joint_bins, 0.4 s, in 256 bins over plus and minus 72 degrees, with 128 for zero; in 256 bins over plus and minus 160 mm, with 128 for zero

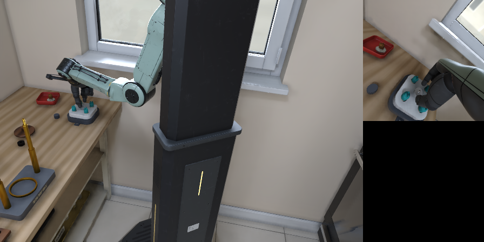R joints -40 14 83 -35 -85 73, 562 252 87, 0 0 -100, 83 -56 0, 19, tips 19 29 149, 20 81 150, 9 54 76, -14 52 68. Torso joints 786. Base. Camera -738 393 841, 73 -39 -56, -43 -90 8

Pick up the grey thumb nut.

128 128 135 128 122 124 42 128 128 128 128 129 128 127 127 135 128 127 135 128 128 128 128
